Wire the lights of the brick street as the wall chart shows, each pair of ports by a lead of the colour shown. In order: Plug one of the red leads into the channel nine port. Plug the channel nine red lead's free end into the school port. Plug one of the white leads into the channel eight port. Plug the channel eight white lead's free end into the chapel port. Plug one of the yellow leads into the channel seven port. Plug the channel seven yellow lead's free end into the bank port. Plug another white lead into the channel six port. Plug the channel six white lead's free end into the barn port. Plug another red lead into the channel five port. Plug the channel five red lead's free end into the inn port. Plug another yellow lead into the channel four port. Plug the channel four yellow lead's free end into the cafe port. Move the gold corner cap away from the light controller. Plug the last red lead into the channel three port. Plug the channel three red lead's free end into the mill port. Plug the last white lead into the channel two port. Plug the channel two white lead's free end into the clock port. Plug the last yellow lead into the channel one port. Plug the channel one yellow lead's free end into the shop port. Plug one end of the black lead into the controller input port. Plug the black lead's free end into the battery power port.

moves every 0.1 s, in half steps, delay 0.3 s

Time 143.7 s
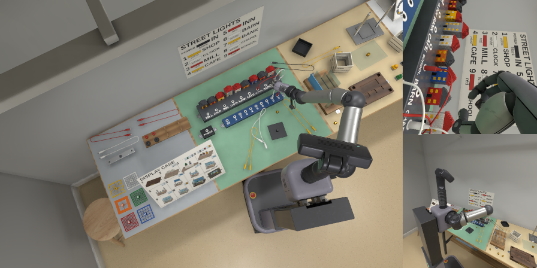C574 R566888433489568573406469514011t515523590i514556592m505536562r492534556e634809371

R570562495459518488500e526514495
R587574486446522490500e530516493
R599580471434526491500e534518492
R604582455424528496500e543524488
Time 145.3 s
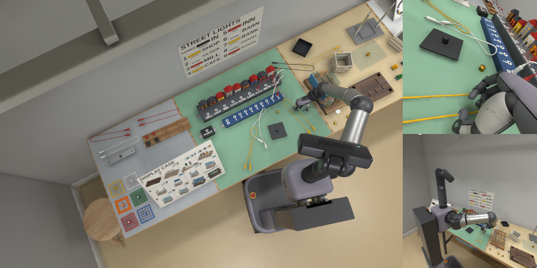C574 R605914397509592462401511502011t515523590i514556592m505536562r492534556e646819368

R521462471474444503500e457504514
R517466479478456503500
R511474486484470501500
R506482492490482502500
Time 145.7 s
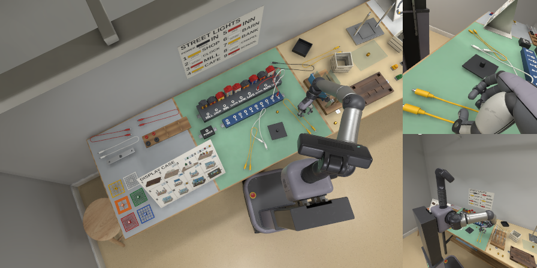C574 R610908390526585454409506459011t515523590i514556592m505536562r492534556e638820371

hold
hold
hold
R500502494
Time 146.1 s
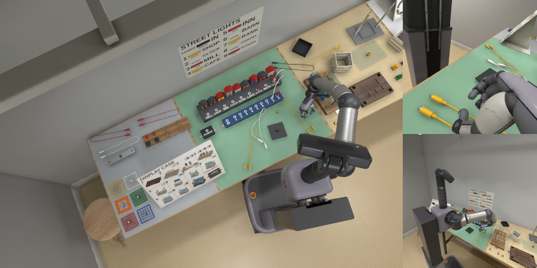C574 R612904388533581452417500444011t515523590i514556592m505536562r492534556e633820372

R502508490
R507518484
R511528480
R513536477
R515540473498500498500
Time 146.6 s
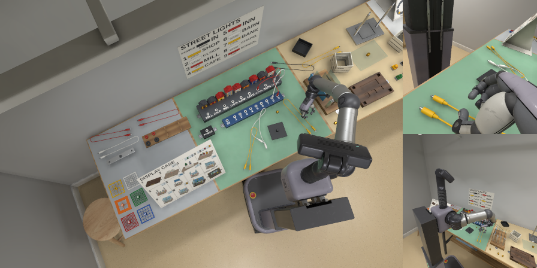C574 R613904387533581452418500443011t515523590i514556592m505536562r492534556e633820372

R515540471
R515536473
R511528478
R509520484
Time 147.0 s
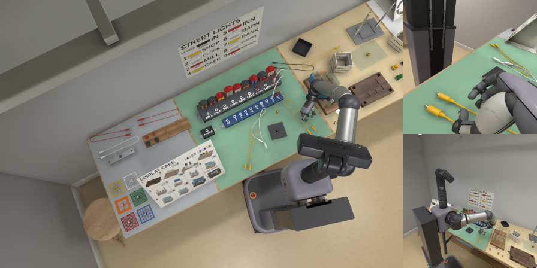C574 R615909384533581452418500443011t515523590i514556592m505536562r492534556e634823372

hold
hold
hold
R498500498
